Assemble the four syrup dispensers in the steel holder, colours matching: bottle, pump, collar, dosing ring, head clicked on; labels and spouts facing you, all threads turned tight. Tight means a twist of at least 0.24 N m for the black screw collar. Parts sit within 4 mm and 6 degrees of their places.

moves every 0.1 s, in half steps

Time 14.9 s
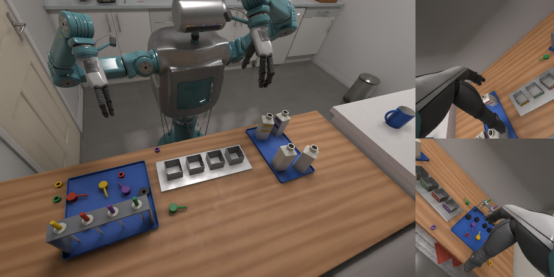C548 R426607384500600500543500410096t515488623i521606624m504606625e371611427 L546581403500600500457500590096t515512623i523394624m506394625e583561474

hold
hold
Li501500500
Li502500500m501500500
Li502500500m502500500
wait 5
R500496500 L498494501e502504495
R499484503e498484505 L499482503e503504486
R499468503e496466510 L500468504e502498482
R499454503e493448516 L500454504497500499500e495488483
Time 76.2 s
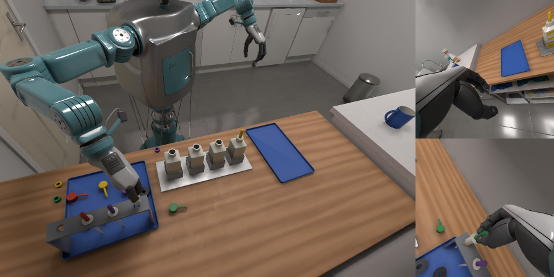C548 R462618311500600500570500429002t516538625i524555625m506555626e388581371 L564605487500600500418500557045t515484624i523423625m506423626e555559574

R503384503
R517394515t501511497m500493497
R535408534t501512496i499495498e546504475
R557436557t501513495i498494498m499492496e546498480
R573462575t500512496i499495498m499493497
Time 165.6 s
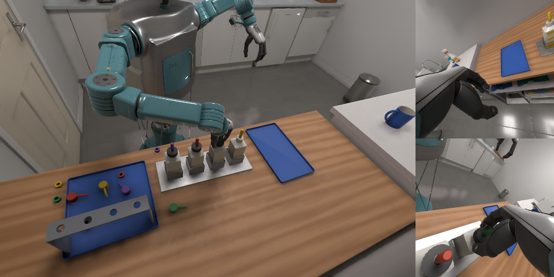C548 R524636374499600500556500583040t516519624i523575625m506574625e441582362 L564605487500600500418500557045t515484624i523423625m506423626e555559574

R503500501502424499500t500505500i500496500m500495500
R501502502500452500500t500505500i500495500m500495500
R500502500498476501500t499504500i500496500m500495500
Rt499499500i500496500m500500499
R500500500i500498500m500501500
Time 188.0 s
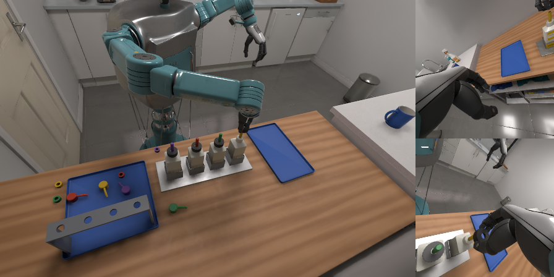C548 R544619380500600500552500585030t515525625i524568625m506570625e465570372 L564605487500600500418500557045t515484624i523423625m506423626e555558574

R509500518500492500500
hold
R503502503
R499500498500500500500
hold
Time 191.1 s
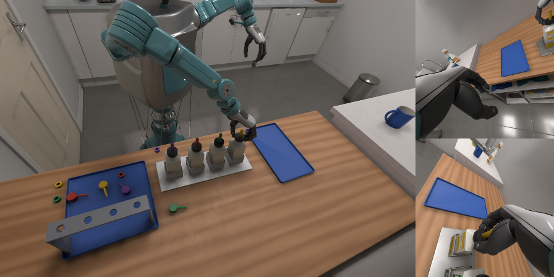C548 R544635382500600500597500474030t514524625i524568625m507570625e460547379 L564605487500600500418500557045t515484624i523423625m506423626e555559574

R500502500500554500500e506516493
R500502500500572500500e514538486
R502502499500590500500e527556487
R501502497500600500500t502512497i499496499e546556503
R499502498500602500500
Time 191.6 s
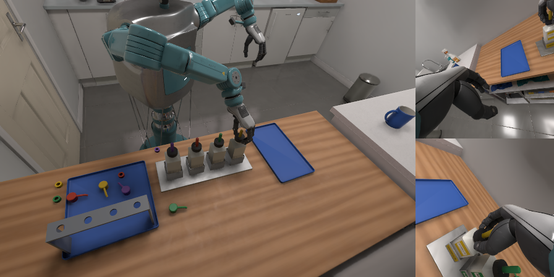C548 R544635381500600500554500416030t515524625i524568625m507570625e466556377 L564605487500600500418500557045t515484624i523423625m506423626e555559574

R498502501501602502500
R499500503501602502500
R499500503500602500500e566542547 Le500500500
R501500502498602501500
R500502500498600501500
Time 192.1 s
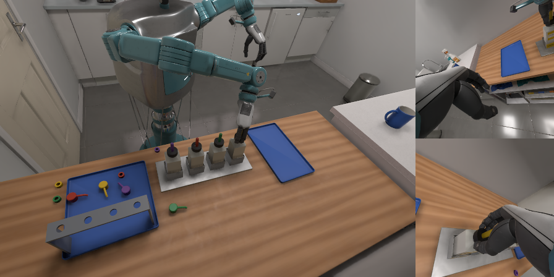C548 R544635381500600500463500407030t515524624i524568625m507570625e484566389 L564605487500600500418500557045t515484624i523423625m506423626e555559574

R500502500500594500500t501509498i499497499m500495498
R500502500500574500500t500503500i500499500m500498500
R504504499498544501500t500499500i500501500m500501500
R504504499498488501500t500499500i500501500m500501500
R501504497500436500500t500499500i500502500m500502500
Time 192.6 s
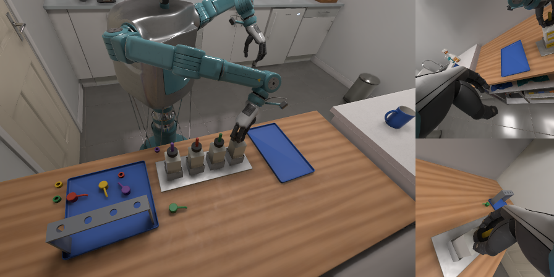C548 R545636381499600499436499423033t515522625i524569625m507571625e492574399 L564606487500600500418500557045t515484624i523423625m506423626e555559574

R499500496500406500500t500498500i500503500m500503500
R499498498500396500500t500496500i500504500m500504500
R502498499500392500500
R500500500503390501500m500501500
R498500501503390501500e423482436
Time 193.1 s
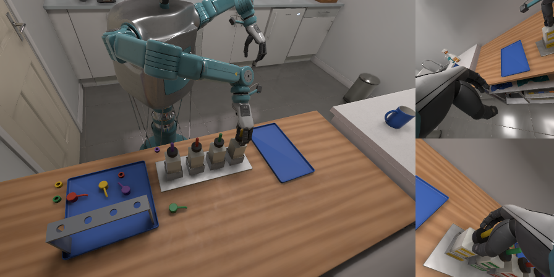C548 R545636381499600500528500404041t515518625i524574625m507575625e475565381 L564605487500600499418500557045t515484624i523423625m506423626e555559574

R500500500502390499500
R500500500502390499500i500501500e422502449
R500502500501392502500t500502500i500500501m500499500
R500500500500410500500t500506500i500495500m500495500
R501500497502438499500e464508480
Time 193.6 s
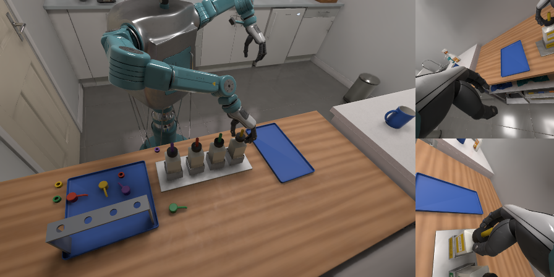C548 R545636381499600499593500464035t515521625i524572626m507572625e456565369 L564605487500600500418500557045t515484624i523423625m506423626e555559574

R501500497502466499500t500506500i500493500m500495500
R502500499502486499500t500500499i500499500m500495500
Rt500502500i500499500m500499500
Rt500507498i499498499m500498499
Rt500511498i499496499m500498499
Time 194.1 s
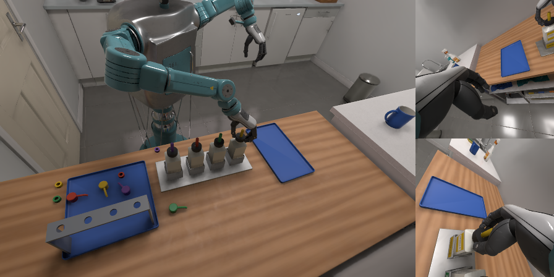C548 R545636381500600500597500474032t515523624i524569626m507569625e454566368 L564605487500600500418500557045t515484624i523423625m506423626e555558574

R498502501500528500500t500510498e510508503
R500502500498572501500m499496499
R500500500498600501500i500495499
R502500499500610500500t501510498m500495498
R502500499499612498500t502511498i499494499
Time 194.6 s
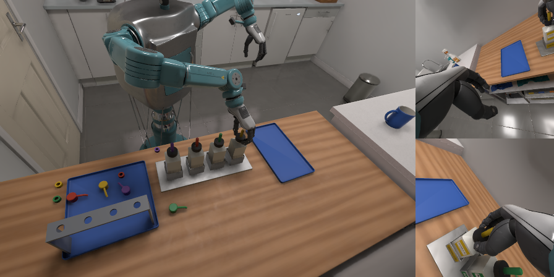C548 R545636381500600501553501415030t515524624i524569625m506569625e465567373 L564605487500600500418500557045t515484624i523423625m506423626e555559574

R500500500498612501500t502512498e581506558
R500500500498610501500
R501500502498610501500e574520568
R499502503498610501500e573522575
R501500502498610501500t502511498
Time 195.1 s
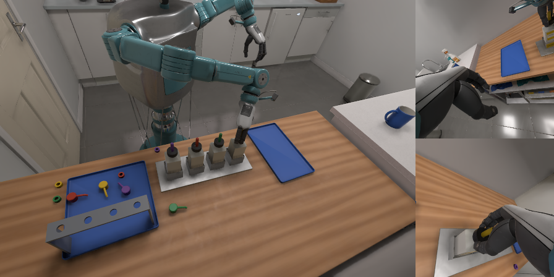C548 R545636381500600500456500410030t515524624i524569626m507569625e485571389 L564605487500600500418500557045t515484624i523423625m506423626e555559574

R501500502498592501500t501505499i500497499m500498499
R500500500500562500500t500499500i500501500m500501500
R499500498500512500500
R499500498500456500500t500498500i500502500m500501500
R501498497499420498500t500498500i500502500m500502500e455456440
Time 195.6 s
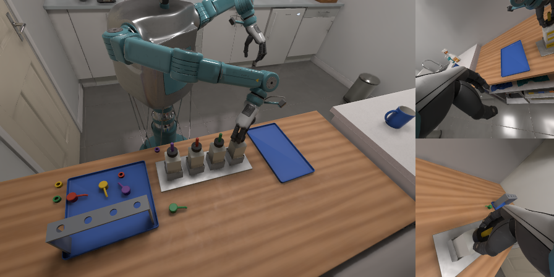C548 R545636381499600500443500418034t515522624i524571626m507571625e490575396 L564605487500600500418500557045t515484624i523423625m506423626e555559574

R499500498500402500500t500497500i500503500m500504500
R499500498500394500500t500497500i500503500
R500500500500390500500i500503500m500502500e431470435
R500500500503390501500
R499500503503392501500e423486442
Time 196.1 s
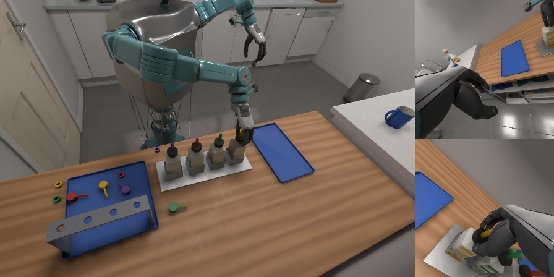C548 R545636381499600500538500407041t515519624i524575626m507575625e473566379 L564605487500600499418500557045t515484624i523423625m506423626e555558574

R498500501502392499500
R498500501500390500500e421502452
R500500500500396500500t500504500i500496500m500497500
R502500499502424499500t500506500i500494500m500495500
R501500497502452499500i500494500
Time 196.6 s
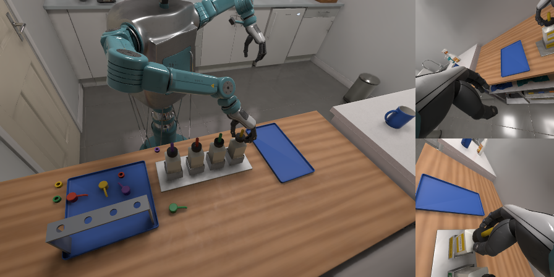C548 R545636381500600499595500468034t515522625i524571626m507571625e455567368 L564605487500600500418500557045t515484624i523423625m506423626e555558574

R501500497502478499500t500505500i500494500m500495500
R502500499500494500500t500500499i500499500m500498500
R500502500t500505499i499497499
Rt501510498i499496499m500498499
R500502500501510502500t501513497i499494498m500496498
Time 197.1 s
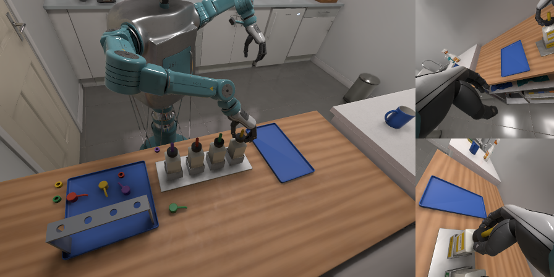C548 R545636381500600499596500473031t515523624i524569626m507570625e454568367 L564605487500600500418500557045t515484624i523423625m506423626e555558574

R500502500501550502500e520508507
R500500500500588500500i499493499m499495499
R500500500499606498500t501511498i499493499
R502500499499610498500e576494545
R500500500498612501500
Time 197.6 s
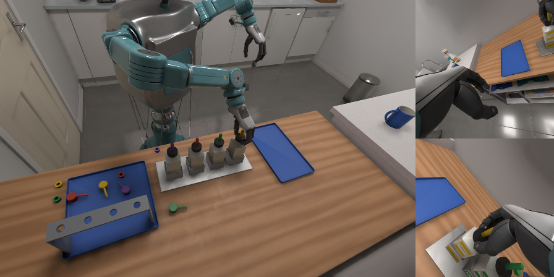C548 R545636381500600500544500410030t515524624i524569626m506569625e466568373 L564605487500600500418500557045t515484624i523423625m506423626e555558574

R500500500498612501500e586504565
R501500502498610501500e579508570
R500500500498610501500
R500500500500610500500
R500500500500602500500t501508499i499496499m500497499
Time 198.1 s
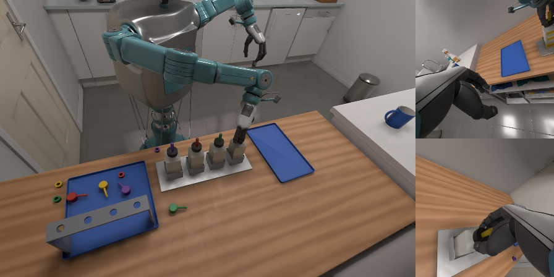C548 R545636381500600500447500415030t515524624i524569626m506569625e486574391 L564605487500600500418500557045t515484624i523423625m506423626e555558574

R501500502498576501500t500502500i500499500m500499500
R498500501498540501500t500499500i500501500m500501500
R499500498499484498500t500499500i500501500m500502500e490484485
R501500497499436498500t500498500i500502500m500502500
R499500498500410500500t500498500i500503500m500503500
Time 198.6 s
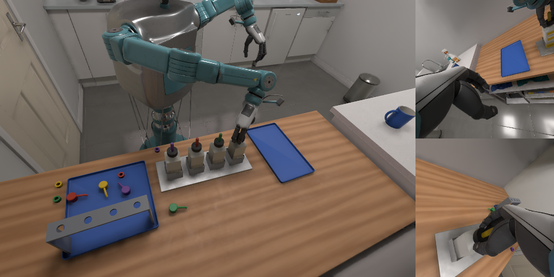C548 R545636381500600499451499413035t515521625i524571626m506572626e489575394 L564605487500600500418500557045t515484624i523423625m506423626e555559574

R500500500501398502500t500496500i500504500m500504500
R500500500501392502500m500503500e434462436
R500500500502390499500t500499500i500502500
R498500501502390499500
R498500501503392501500e420490444
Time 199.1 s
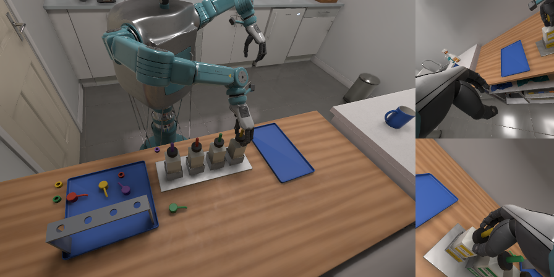C548 R545636381499600499547500412041t515519625i524575626m506575626e471567377 L564605487500600499418500557045t515484624i523423625m506423626e555559574

R500500500501392502500
R500498500502390499500t501502500i500498500m501499500
R500502500502408499500t500506500i500493500m501495500e443510469
R501500497502438499500
R504500499502466499500t500505500i500493500m500494500
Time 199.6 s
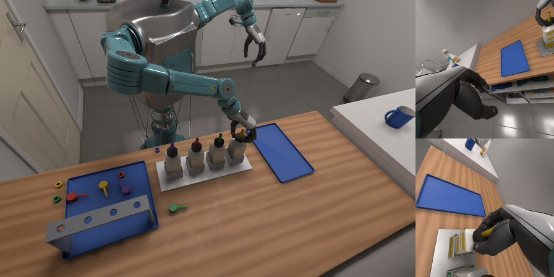C548 R545636381499600499596500471033t515522625i524570626m507571626e455568367 L564605487500600500418500557045t515484624i523423625m506423626e555559574

R502500499t500500499i500498500m500494500
R499500498500498500500t500501499i500497499m500499499
Rt500507499i499496499m500499499
R500500500t501512498i499494498m499498498
Rt501515497i499493498m499495498
R500500500500532500500t501513497e512514502
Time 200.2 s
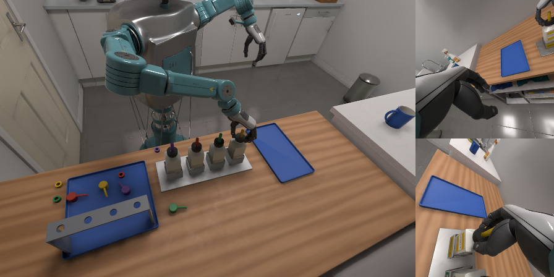C548 R545636381500600500596500474031t515523624i524568626m506569625e454568367 L564605487500600500418500557045t515484624i523423625m506423626e555558574

R500502500500576500500
R501500502500602500500t501512498
R501500502497610499500
R502500499497612499500e583498553
R500500500500610500500
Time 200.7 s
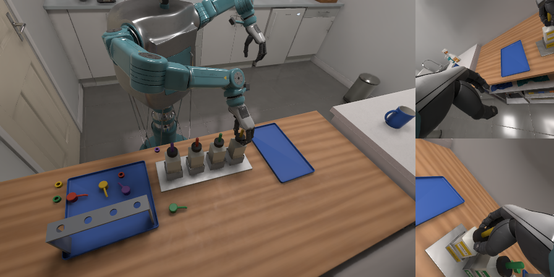C548 R545636381500600500542500409030t514523624i524568625m506569625e469570375 L564605487500600500418500557045t515484624i523423625m506423626e555558574

R500500500500610500500e580506565
R500500500498610501500
R502498499498610501500e573524575
R500500500498608501500t502511498m500496499
R498500501498588501500t501505499i500497499m500498499
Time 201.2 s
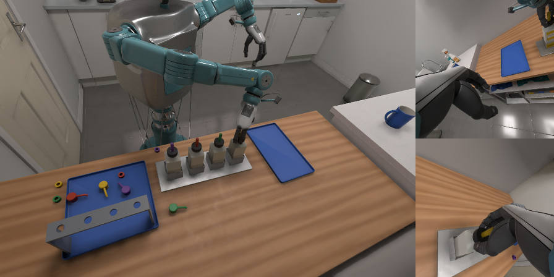C548 R545636381500600500445500416030t514523624i524568625m506569625e488576393 L564605487500600500418500557045t515484624i523423625m506423626e555558574

R498500501500560500500t500499500i500501500m500501500
R500500500499506498500t500499500i500501500
R501500497497452499500t500498500i500502500m500502500
R499498496500418500500t500498500i500502500m500502500e456464438
R499500498501402502500t500496500i500504500m500504500
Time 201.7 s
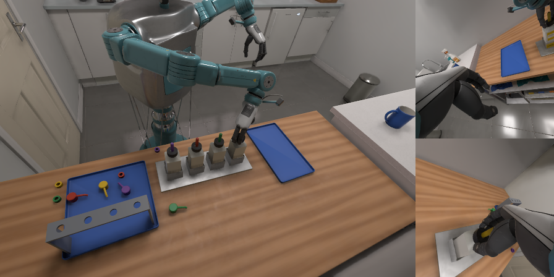C548 R545636381500600500452499412035t514520624i524571625m506571625e487575391 L564605487500600500418500557045t515484624i523423625m506423626e555559574

R500500500500392500500t500497500e437464433
R500500500502390499500t500499500i500503500
R498500501503390501500t501500500e421476437
R498500501501392502500m500501500
R501500502500392500500
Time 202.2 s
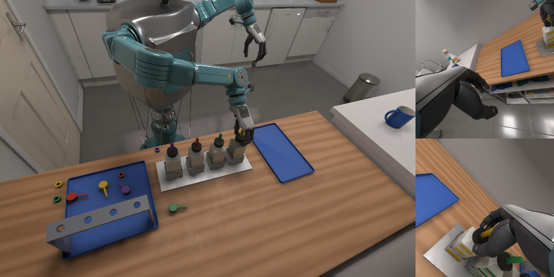C548 R545636381499600499549500413041t515518624i524575626m506574625e468568374 L564605487500600499418500557045t515484624i523423625m506423626e555558574

R501500502502390499500e421504454
R500500500503398501500t500505500i499495500m500497500
R499500498502426499500i499494500m500496500
R501500497502456499500t500505500i500494500m500496500
R502502499500480500500t500505500i500494500m500496500
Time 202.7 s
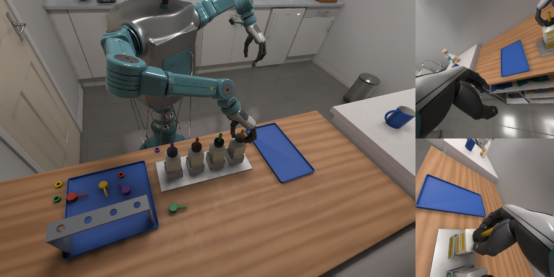C548 R545636381500600499596500471034t515522624i524570626m506571625e454570367 L564605487500600500418500557045t515484624i523423625m506423626e555559574

R502502499500494500500t500499500i500499500m500496500
Rm500496501
Rt500505499i500497499m501500500
Rt501510498i500494499m500499499
Rt501511498
Ri499495499m500497499
R499502498
Ri499494499
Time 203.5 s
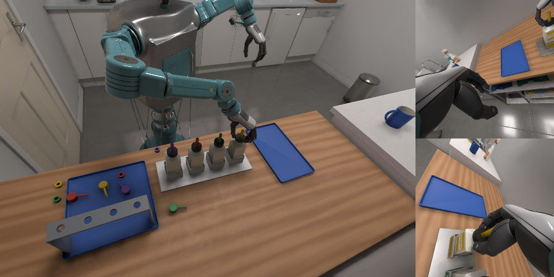C548 R545636381500600499596500474031t516522624i524568626m507569625e454570366 L564605487500600500418500557045t515484624i523423625m506423626e555559574

hold
R500502500t500511498m500496499
Rt500512498i499493498
R498502501501532502500e512508504
R498502501500576500500
R500502500500602500500
R502502499500610500500
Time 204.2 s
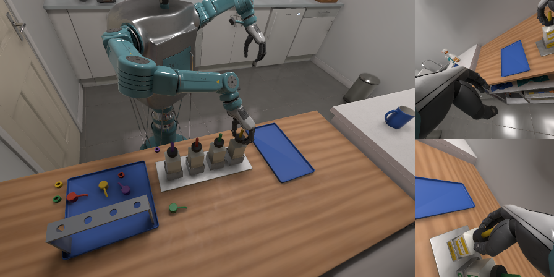C548 R545636381499600500575501434030t514523624i524568625m507569625e460571369 L564605487500600500418500557045t515484624i523423625m506423626e555559574

R502502499498612501500e585502552
R501502502497610499500t503512498e584496561
R501502502497610499500
R500500500498610501500e577520569
R500500500500610500500
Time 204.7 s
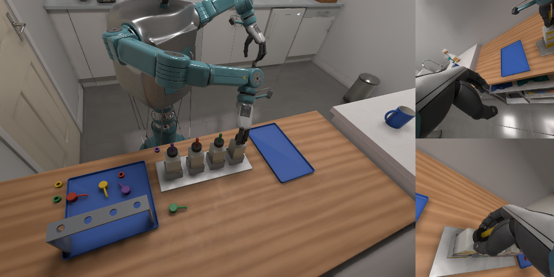C548 R545636381500600500472500404030t515523624i524568625m507569625e481573385 L564606487500600500418500557045t515484624i523423625m506423626e555558574

R501500502498608501500t502511498i499494499
R501500502498588501500t501505499i500497499m500498499
R500502500498558501500t500499500i500500499m500501500
R499502498499506498500i500501500e504494505
R499500498500452500500t500498500i500502500m500502500
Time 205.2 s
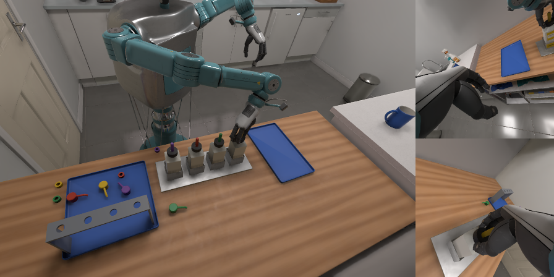C548 R545637381500600500433499426034t515521625i525569625m507570625e492579398 L564605487500600500418500557045t515484624i523423625m506423626e555559574

R499500496500418500500t500498500i500502500m500502500
R499500498500402500500t500496500i500504500m500504500
R500500500502394499500
R500500500503390501500t500499500i499504500e429472434
R500500500500390500500
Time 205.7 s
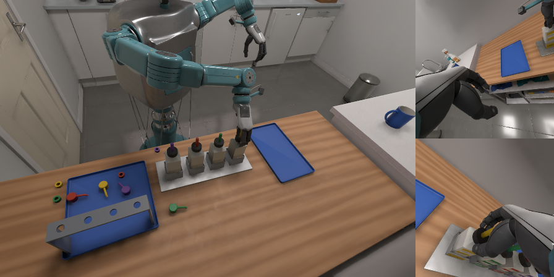C548 R545637381499600500520500402041t515518624i524574625m507574625e476572380 L564605487500600499418500557045t515484624i523423625m506423626e555559574

R501500502500390500500e419486442
R498500501503390501500
R500498500503392501500e422502456
R500500500502400499500t500505500i500496500m500496500
R500500500502426499500t500506500i500495500m500495500
